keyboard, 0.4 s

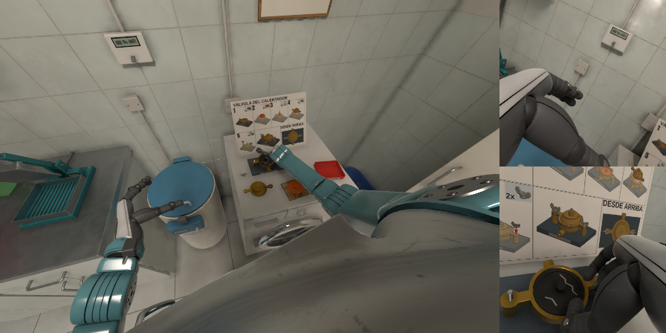R 103 649 561, -30 94 18, 49 -2 87, 18, tips 17 24 106, 17 69 108, 7 44 74. L -234 390 222, 46 33 83, 85 12 -51, 96, tips 15 12 123, 21 -106 124, 4 -106 125. Base. Camera 724, 0 78 62, 100 0 0

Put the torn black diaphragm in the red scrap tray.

R> a15 f16 w17
